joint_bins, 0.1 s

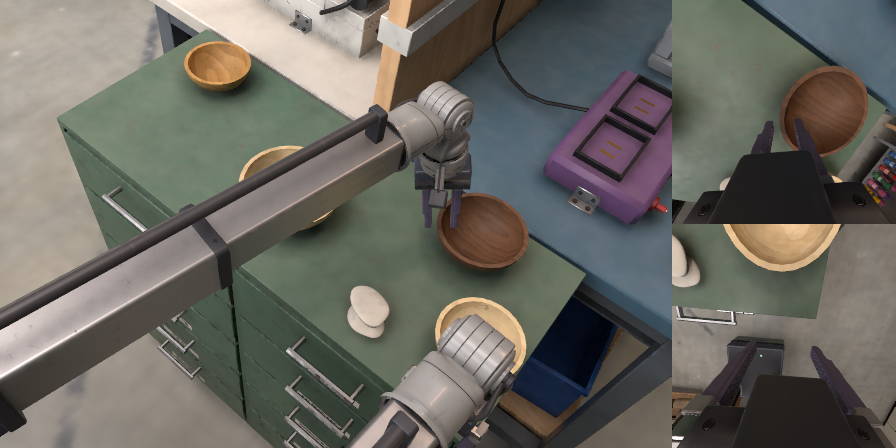R joints 4 85 85 0 -90 -4, 620 -206 60, 0 0 -100, 0 -100 0, 80. L joints -11 215 237 8 -82 45, 914 -28 64, 11 -16 -98, 55 -81 20, 30. Torso joints 709. Camera 308 -227 853, 49 33 -81, 64 -77 8

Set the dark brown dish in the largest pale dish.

128 128 128 128 128 128 255 128 128 128 128 128 128 95 129
